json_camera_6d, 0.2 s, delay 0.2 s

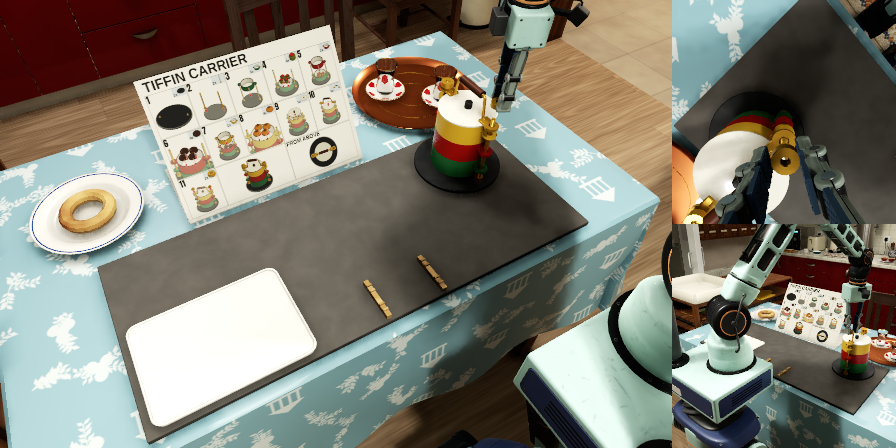R 309 -238 960, 2 65 76, 1 76 -65, 26. Base. Camera 829, -2 -65 -76
{"arm": {"position": [0.309, -0.238, 0.960], "rotation": [1.000, -0.017, -0.008, 0.008, 0.761, -0.649], "gripper": 0.026}, "base": [0.000, 0.000, 0.000]}

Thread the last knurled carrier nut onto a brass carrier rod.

{"arm": {"position": [0.310, -0.226, 0.976], "rotation": [1.000, -0.022, -0.014, 0.007, 0.768, -0.640], "gripper": 0.018}, "base": [0.000, 0.000, 0.000]}
